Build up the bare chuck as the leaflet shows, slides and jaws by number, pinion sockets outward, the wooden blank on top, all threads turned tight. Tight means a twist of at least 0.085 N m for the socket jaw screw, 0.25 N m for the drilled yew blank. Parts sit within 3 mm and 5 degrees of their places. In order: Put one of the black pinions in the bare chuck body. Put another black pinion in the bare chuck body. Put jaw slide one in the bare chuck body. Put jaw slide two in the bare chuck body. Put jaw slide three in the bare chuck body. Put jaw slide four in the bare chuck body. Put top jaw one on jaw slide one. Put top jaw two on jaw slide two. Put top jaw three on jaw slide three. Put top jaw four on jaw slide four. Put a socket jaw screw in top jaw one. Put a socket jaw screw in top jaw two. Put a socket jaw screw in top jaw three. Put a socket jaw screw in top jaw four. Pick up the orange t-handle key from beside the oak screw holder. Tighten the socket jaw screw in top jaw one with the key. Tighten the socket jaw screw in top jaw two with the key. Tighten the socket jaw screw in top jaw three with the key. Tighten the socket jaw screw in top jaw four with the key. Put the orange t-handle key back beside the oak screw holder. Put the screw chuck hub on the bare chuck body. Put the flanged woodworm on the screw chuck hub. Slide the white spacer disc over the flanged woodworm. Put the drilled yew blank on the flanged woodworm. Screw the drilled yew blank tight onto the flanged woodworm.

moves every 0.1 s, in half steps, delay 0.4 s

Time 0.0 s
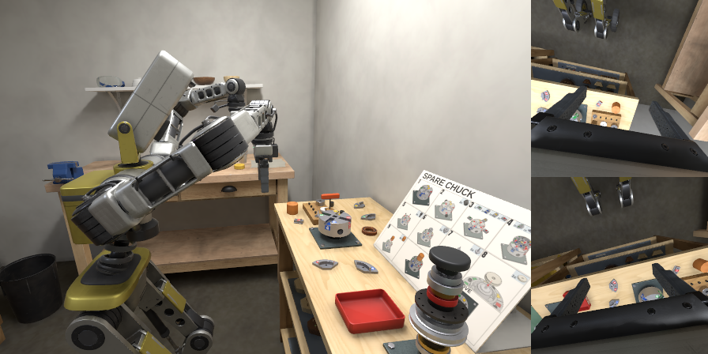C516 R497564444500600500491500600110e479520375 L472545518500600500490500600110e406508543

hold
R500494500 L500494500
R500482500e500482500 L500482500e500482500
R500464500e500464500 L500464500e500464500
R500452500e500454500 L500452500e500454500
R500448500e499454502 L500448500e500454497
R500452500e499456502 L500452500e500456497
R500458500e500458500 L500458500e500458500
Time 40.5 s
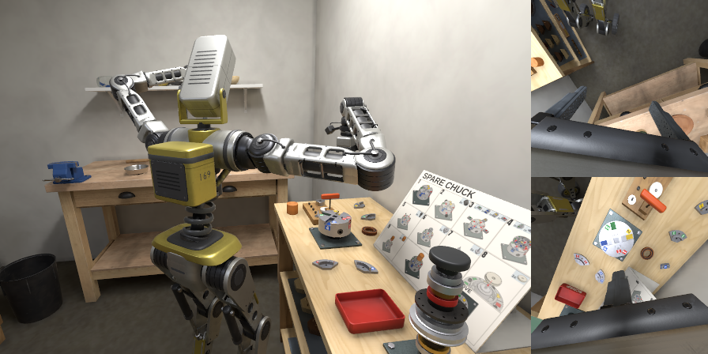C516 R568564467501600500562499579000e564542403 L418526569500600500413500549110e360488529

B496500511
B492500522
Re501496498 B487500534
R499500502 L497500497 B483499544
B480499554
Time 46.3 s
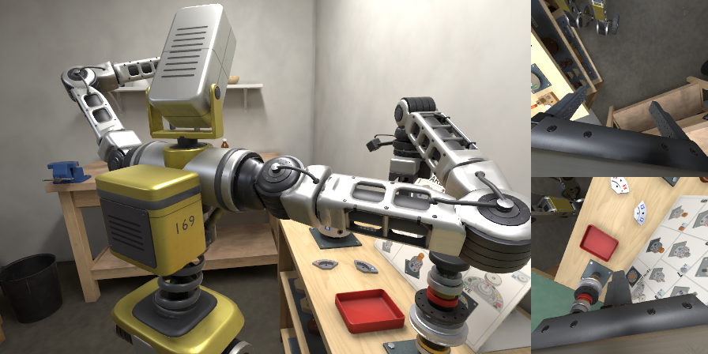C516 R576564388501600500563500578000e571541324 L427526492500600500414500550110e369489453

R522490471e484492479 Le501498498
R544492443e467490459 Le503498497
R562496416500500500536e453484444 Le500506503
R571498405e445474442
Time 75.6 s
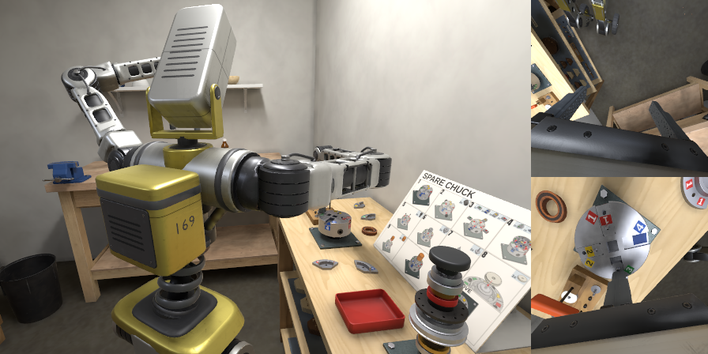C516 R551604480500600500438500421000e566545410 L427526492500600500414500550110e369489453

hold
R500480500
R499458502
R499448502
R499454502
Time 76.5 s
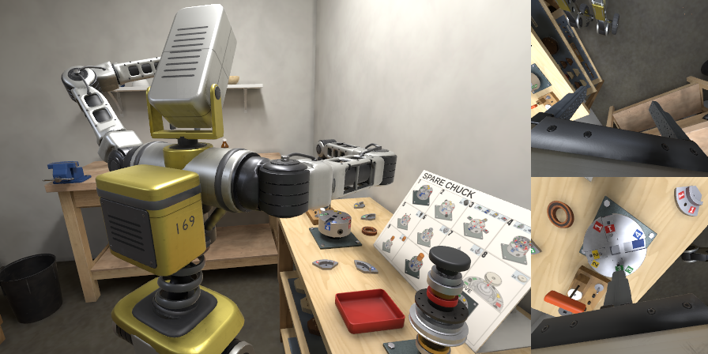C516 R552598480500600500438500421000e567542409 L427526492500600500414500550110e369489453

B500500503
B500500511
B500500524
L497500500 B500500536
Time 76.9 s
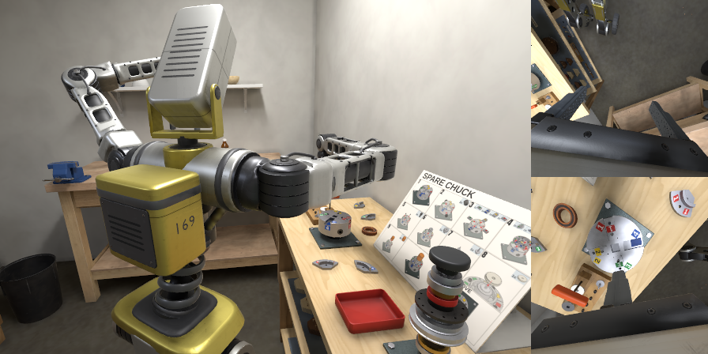C516 R552594480500600500438500421000e567539409 L427526492500600500414500550110e369488453

R496498502 B500500548
B500500558
L498500499 B500500566
R499500502 B500500572
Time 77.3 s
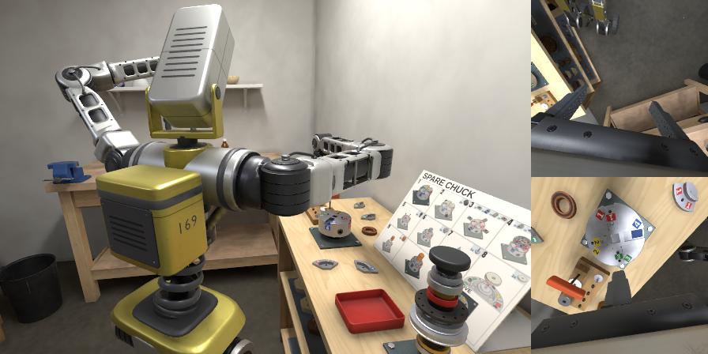C516 R546594486500600500444500417000e565539416 L420526490500600500411500545110e364489448

B500500576
B500500578
B500500578
B500500576
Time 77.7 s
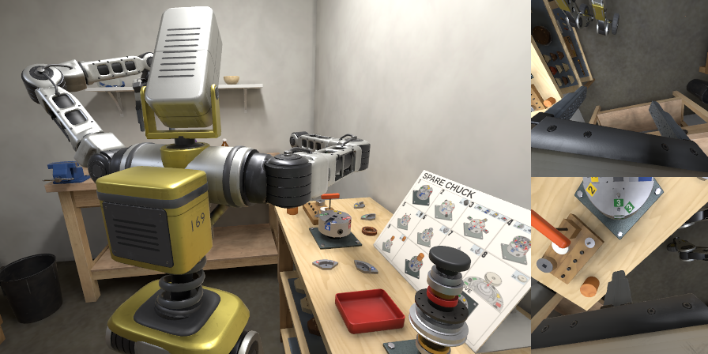C516 R527594499500600500457500410000e559539431 L403526483500600500405500530110e356489435

B500500571
L500500500 B500500565
B500500557
B500500547
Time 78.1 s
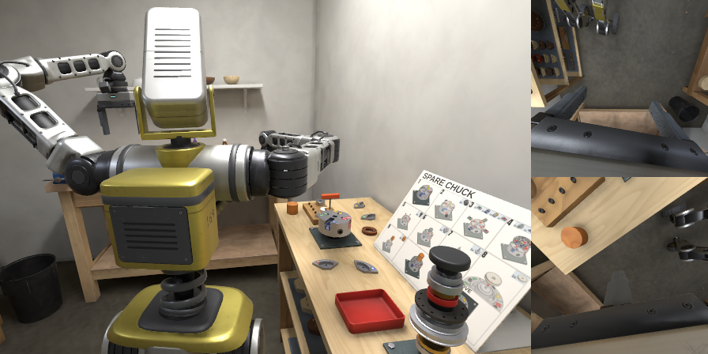C516 R498594513500600500479500402000e545539454 L381526469500600500400500507110e346489411

R503500500 B500500536
L502500501 B500500524
B500500511
R503500500 L503500503 B504500503
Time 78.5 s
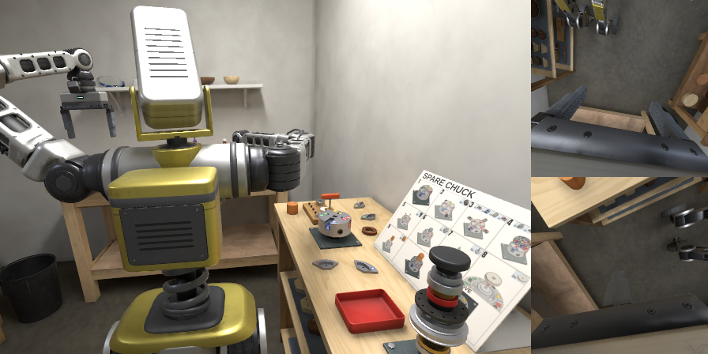C516 R471594519500600500499500400000e526539472 L365526453500600500401500487110e342489386

B512500501
B522500504
B532500507
B542501509
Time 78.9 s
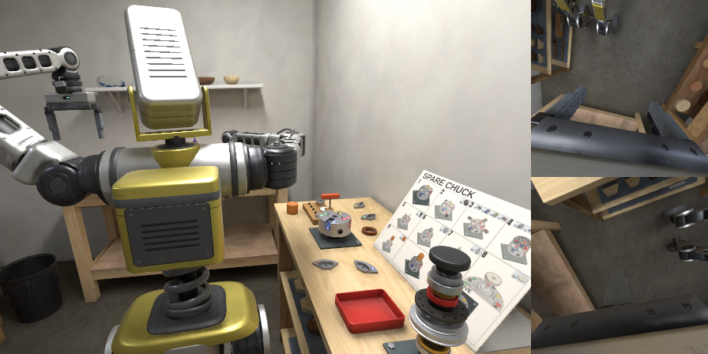C516 R465594520500600500504500400000e522539475 L361526449500600500401500483110e342489381

B550501510
B557501512
B562500513
B566500514
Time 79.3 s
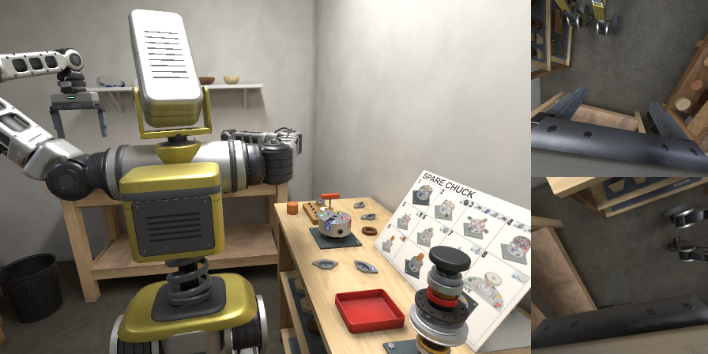C516 R462594530500600500505500400000e520539484 L359526458500600500402500481110e341489388

B569501514
B570501514
B570501514
B567501514
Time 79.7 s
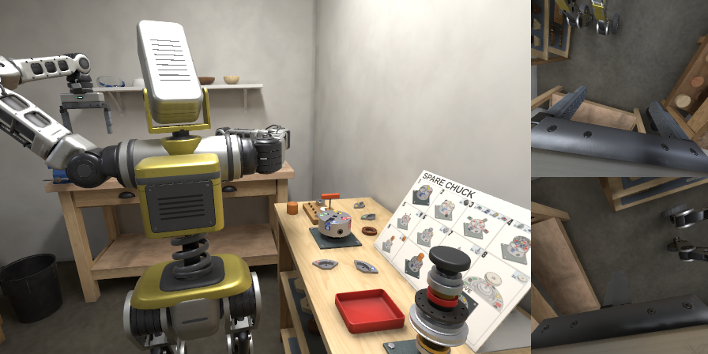C516 R452594554500600500509500400000e512539509 L352526479500600500402500478110e336489408

B564501513
B559501512
B552501511
B544500510
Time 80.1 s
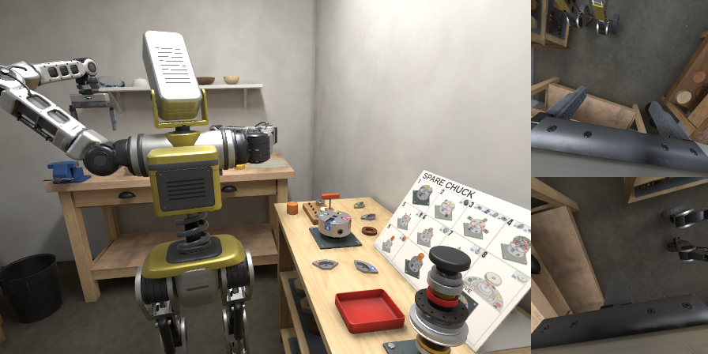C516 R439594584500600500513500401000e501539541 L342527504500600500403500474110e329489432

B536500508
B527500505
B517500503
hold
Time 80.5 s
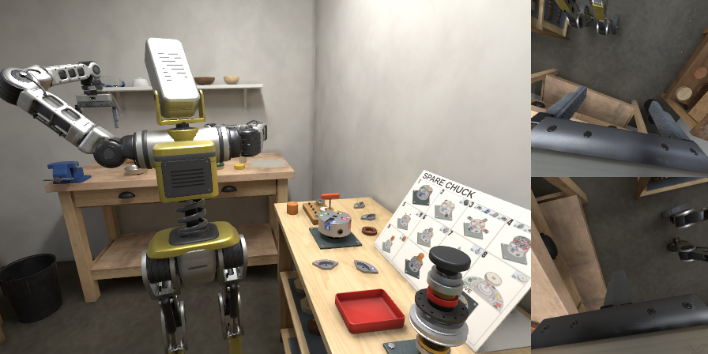C516 R427594607500600500516500401000e490539567 L333527524500600500404500471110e323489452

B501500496
B500500486
B500500476
R502502504 B500500466
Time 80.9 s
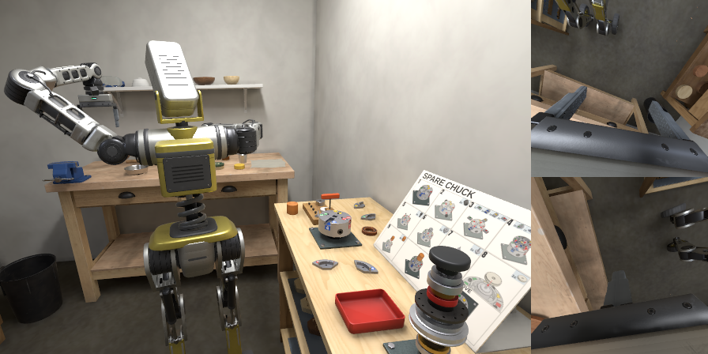C516 R422594617500600500518500402000e485539580 L329527532500600500405500469110e319489462

L502500501 B500500457
R503500500 B501500448
B501500441
B501500434
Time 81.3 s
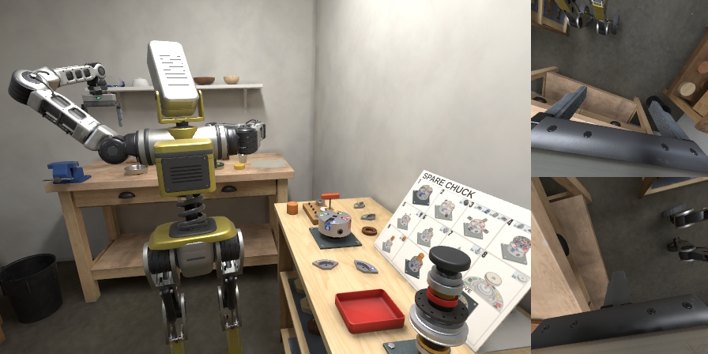C516 R429594616500600500513500401000e488539578 L332527536500600500403500474110e319489466

R501500498 B500500428
B500500424
L502500501 B500500421
B500500418
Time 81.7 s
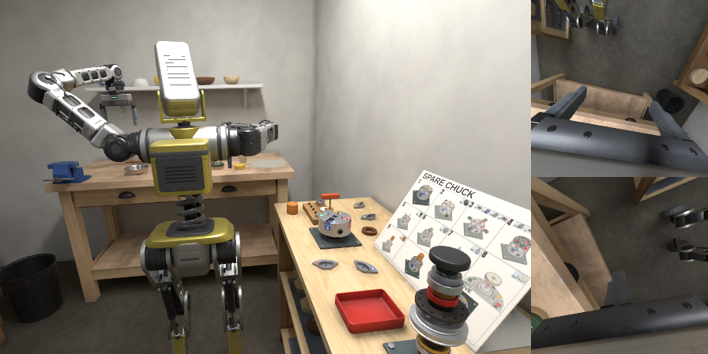C516 R451594615500600500497500400000e503540569 L343527552500600500401500489110e319488483

B500500417
B500500418
B501500420
B501500422
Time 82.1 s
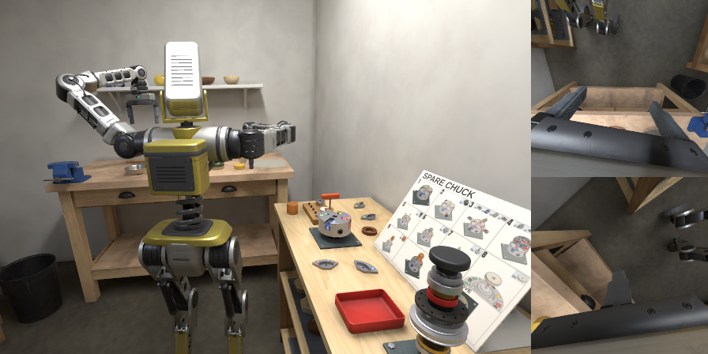C516 R482594607500600500474500403000e521540550 L362527569500600500401500512110e323488507

B500500426
B500500432
B500500439
B500500446
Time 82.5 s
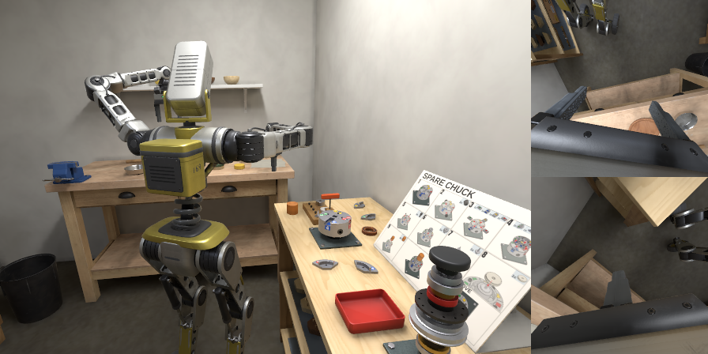C516 R512594591500600500452500412000e536540526 L386527583500600500407500536110e333488533

R499500502 B500500454
L498500499 B500500463
L497500500 B500500472
R499500502 L497500500 B500500482
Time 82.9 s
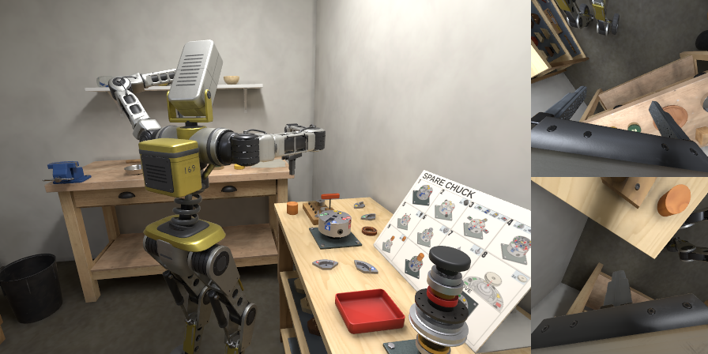C516 R532594572500600500436500423000e544540504 L408527590500600500415500553110e347488551

R497500503 L497500500
hold
hold
hold
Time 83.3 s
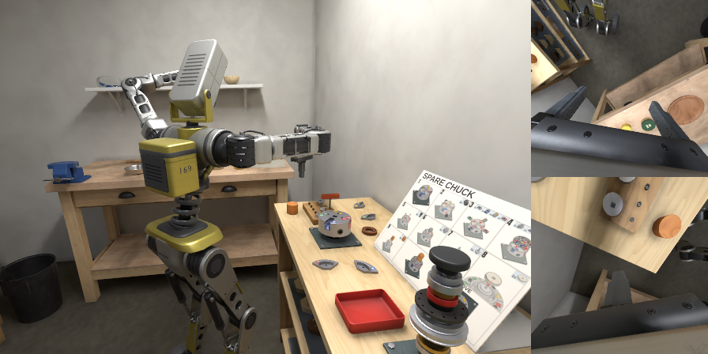C516 R541594562500600500428500430000e546540490 L419527591500600500421500562110e356488560

hold
R516494485500512500500
R533488465501524498500
R557492443503534497500
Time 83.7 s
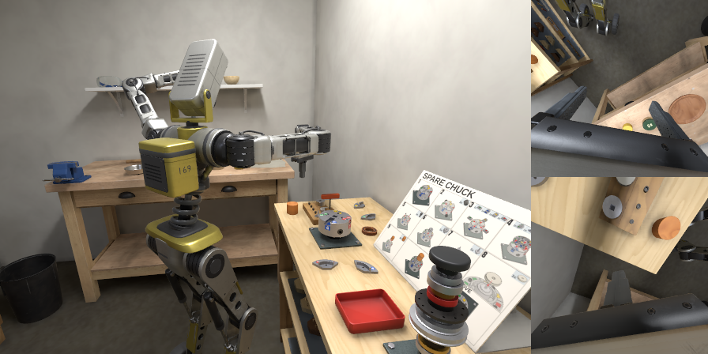C516 R541594561500600500428500431000e546540489 L420527591500600500422500562110e356489561

R572504425503538497536
R580514416501540498500
R580516416501542498500e524500417
R582514417500542497500
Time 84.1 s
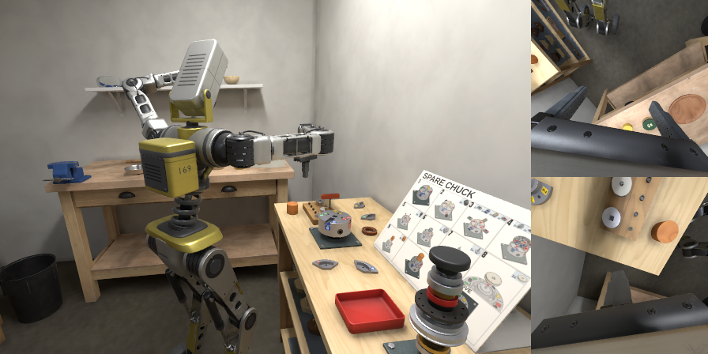C516 R546593557501600501421501439000e548539486 L420527591500600500422500562110e356489561

R581514414500542497500
R581516414500542497500
R583516416500540497500
R582514417500540497500
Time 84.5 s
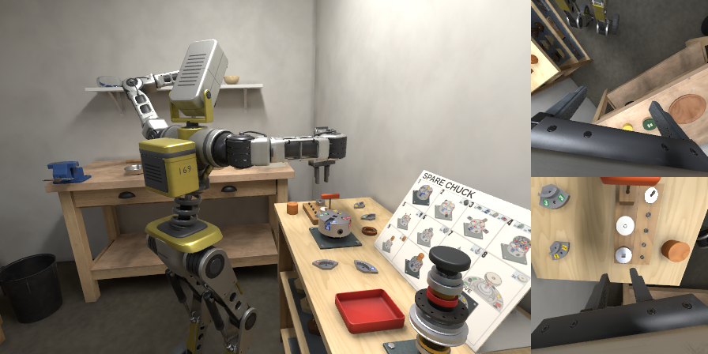C516 R563595539503600501406504466036e554540469 L420527591500600500422500562110e356489561

R580514416500542497500e499498449
R581516414498542496500
R581516414500542494500
R580516416498540496500
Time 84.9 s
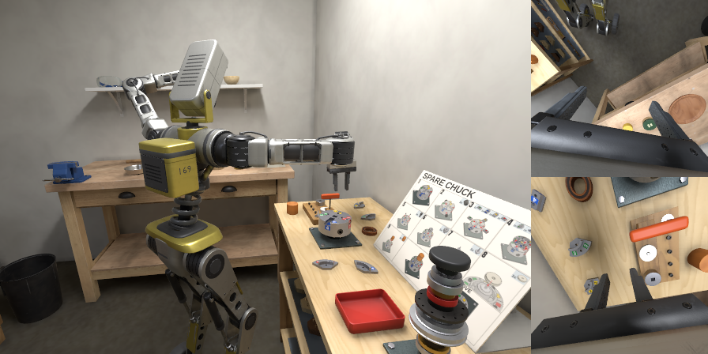C516 R581598521505600500400505495036e556541454 L420527591500600500422500562110e356489561

R580516416498540496500
R579518417498542496500
R575524422500542497500
R563540433498542496500
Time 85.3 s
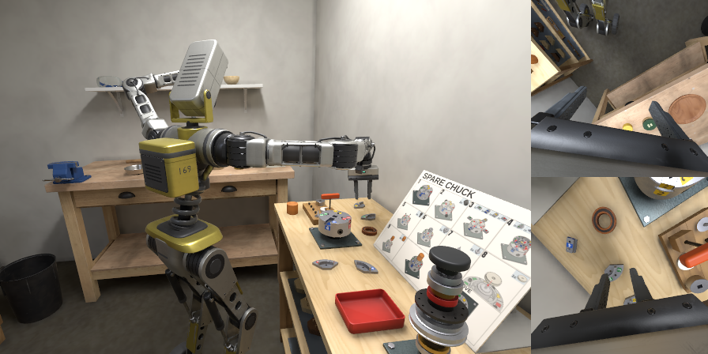C516 R598602503508600498404508526036e555542444 L420527591500600500422500562110e356489561

R550556448498542496500
R530560468497534497500e502518531
R513552485498522499500
R504530495498512499500
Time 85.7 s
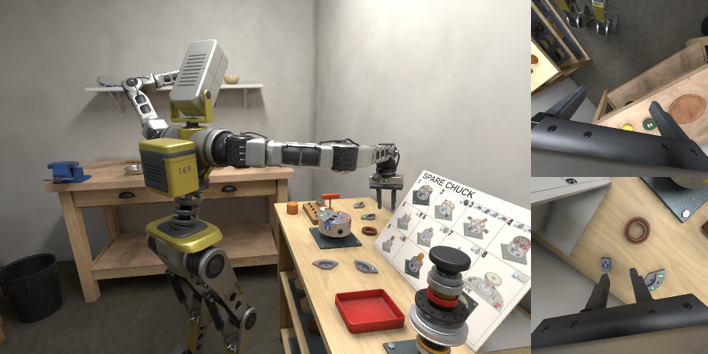C516 R614606486508600495417510554036e555544442 L420527591500600500422500562110e356489561

hold
hold
hold
R499510502501494498500
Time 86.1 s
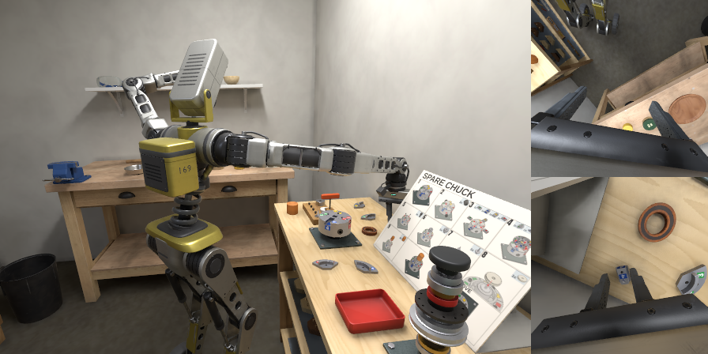C516 R620618480508599491430512571036e555548447 L420527591500600500422500562110e356488561

R499520502501488498500
R500528500
R500530500
R499522502
hold
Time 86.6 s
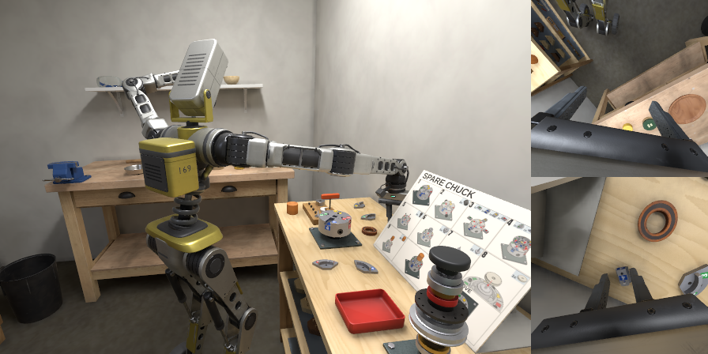C516 R620619480509599492429512570036e555549447 L420527591500600500422500562110e356488561

hold
hold
R500500500500500500464
hold
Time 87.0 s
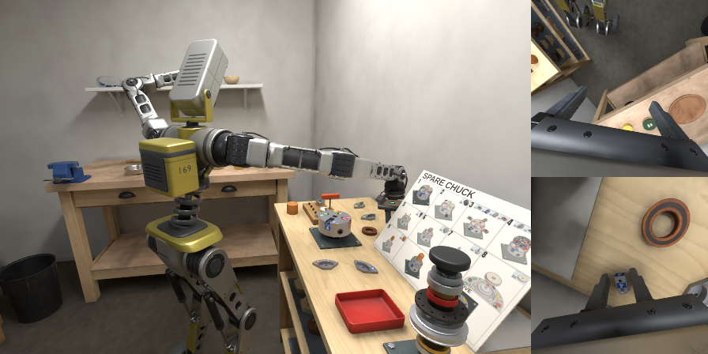C516 R620624480509599492428512568036e555551448 L420527591500600500422500562110e356488561

hold
hold
R501488498
R501462498
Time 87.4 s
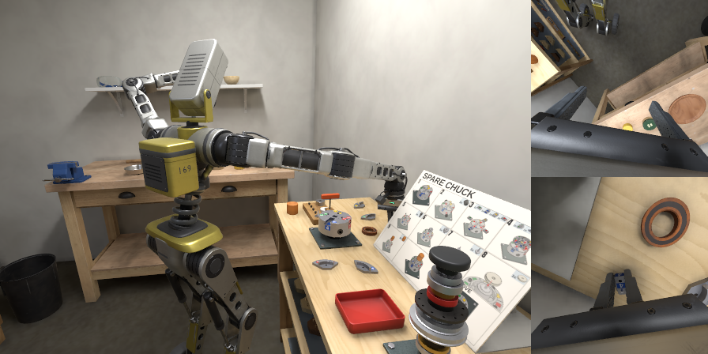C516 R620624480509599492428512568017e555551449 L420527591500600500422500562110e356488561

R500428500
R500402500
R485396495
R459406486500498503500
R428434473502496504500
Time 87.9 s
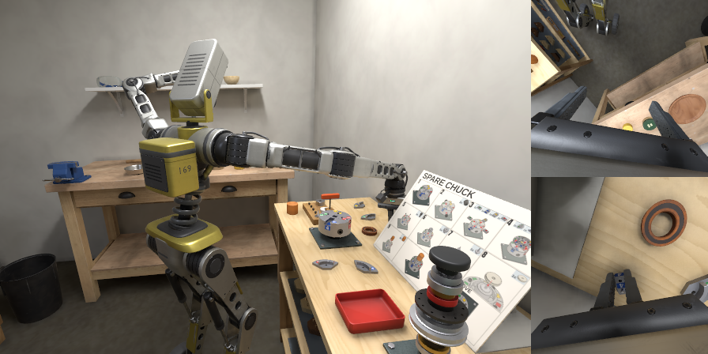C516 R620619480509599492428512568017e555548446 L420527591500600500422500562110e356488561

R401468465
R386492460503498505500
R382502459505496507500
R382504459505496507500
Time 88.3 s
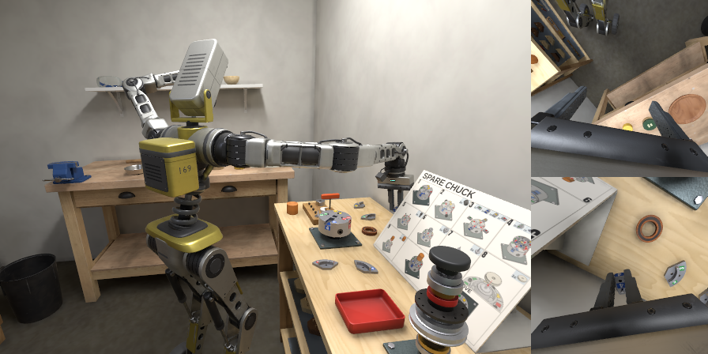C516 R614599478509599492427512567017e553541433 L420527591500600500422500562110e356488561

R381502458503496505500
R381502458505496507500e442496424
R382502459505496507500e437500430
R382502459503496508500e433502434
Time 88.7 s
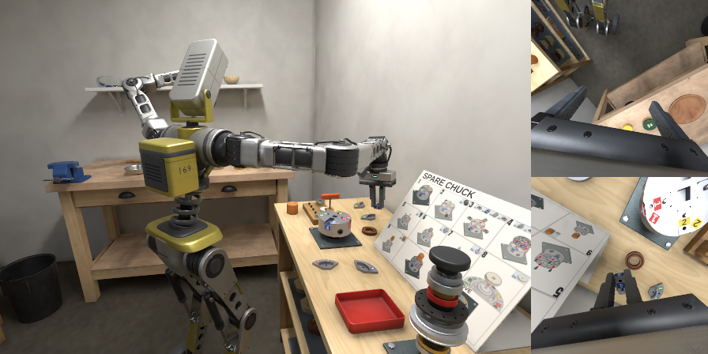C516 R594596471507600495425509566017e547540416 L420527591500600500422500562110e356488561

R382502459502496507500e429498439
R392512463503496505500e428496449
R410528470e437498459
R440542480502498504500
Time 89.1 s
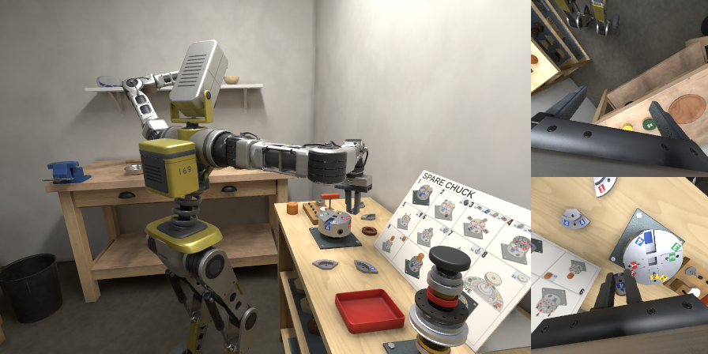C516 R569597462504600498423505564017e534539399 L420527591500600500422500562110e357489561

R477544499
R499534507
R503516505
hold
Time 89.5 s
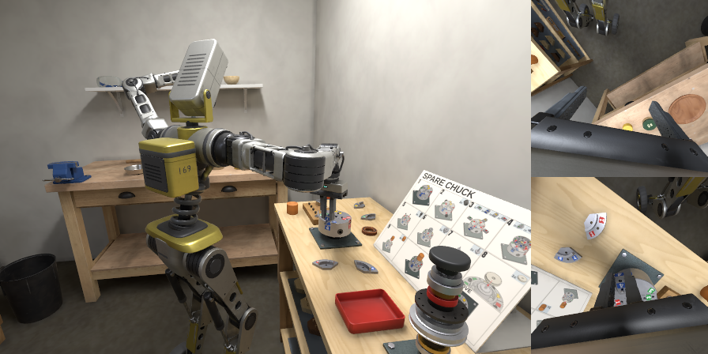C516 R547599454502600499421502562017e519538388 L420527591500600500422500562110e356489561

hold
R507498504
R512498508
R511500509
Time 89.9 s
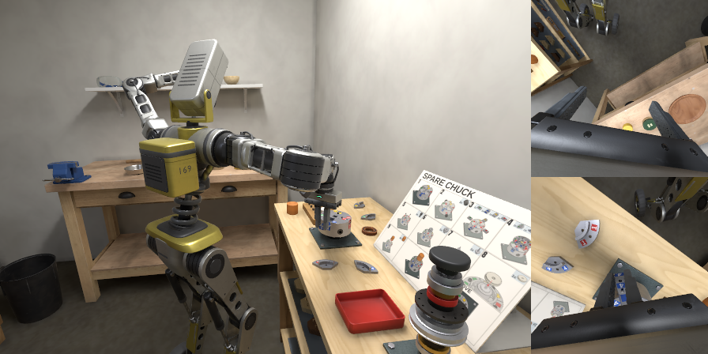C516 R545606454500600500421500561017e519538388 L420527591500600500422500562110e356489561

R506500508
R506500505
hold
R505500504
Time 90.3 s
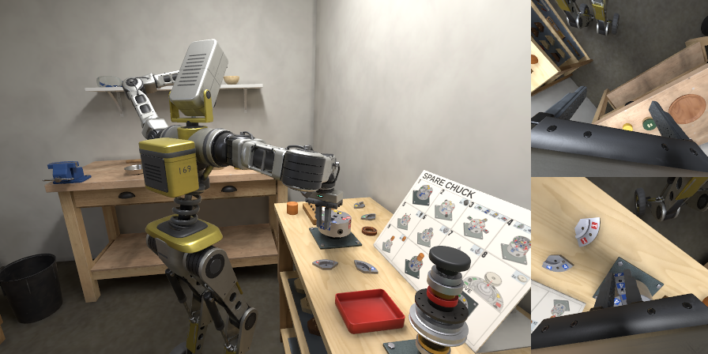C516 R546606455500600500421500561017e521538389 L420527591500600500422500562110e356489561

hold
R502500501
R506500508
R511500515
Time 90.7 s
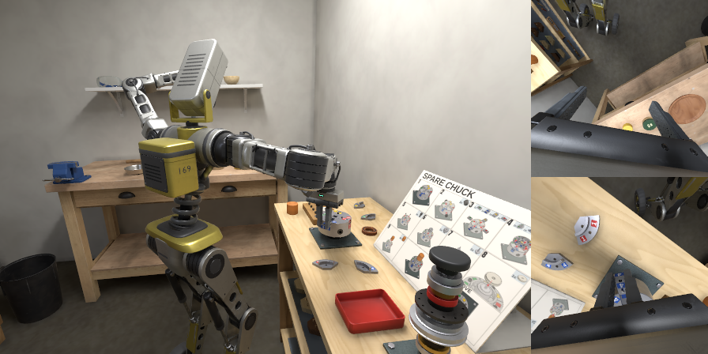C516 R546606456500600499421500561017e522538390 L420526591500600500422500562110e356489561

R514500517
R512500513502500501510
R506500508502500501508
hold
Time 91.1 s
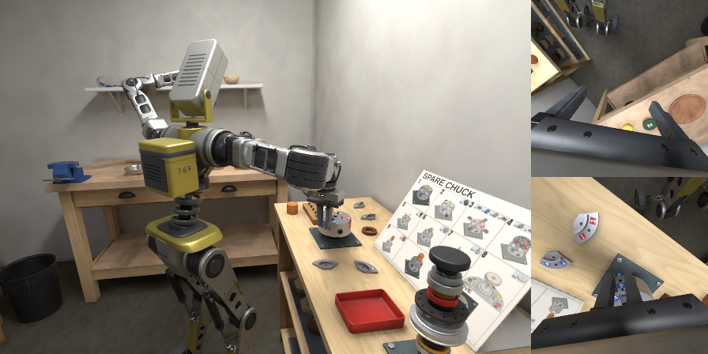C516 R548606457500600500421500561017e524538391 L420527591500600500422500562110e356489561

hold
hold
R501494498
R501488498500502500500
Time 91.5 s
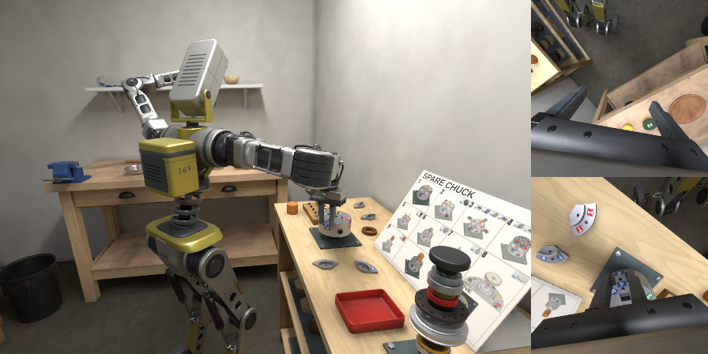C516 R549606460500600500421500561025e526538393 L420527591500600500422500562110e356489561

R503490503
R505498510500500500475
R506502511
R506502508
R511500512
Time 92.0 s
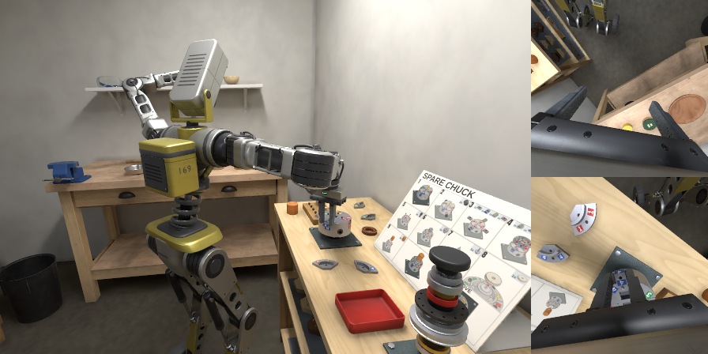C516 R550605460500600500421500562025e525538392 L420527591500600500422500562110e356489561

R514500517
R516500521
R514500517
R509500511
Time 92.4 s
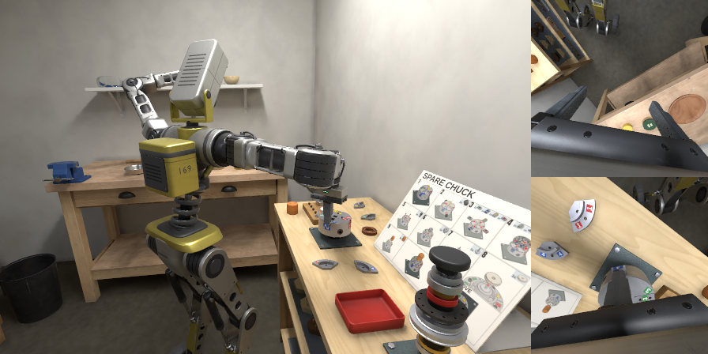C516 R551605461500600500421500562000e527538394 L420527591500600500422500562110e356489561

hold
hold
hold
R500480494501488498500
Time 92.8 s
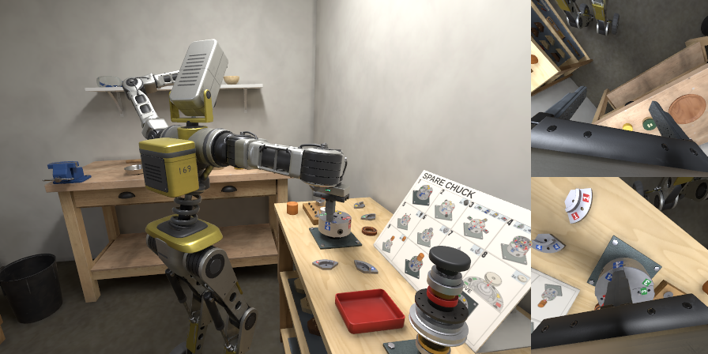C516 R554604465500600500421499562000e531539397 L420527591500600500422500562110e356489561

R495462485501470498500
R486466459498438499500e459502465
R480484438498408499500e440502454
R477496425500392500500e425502452
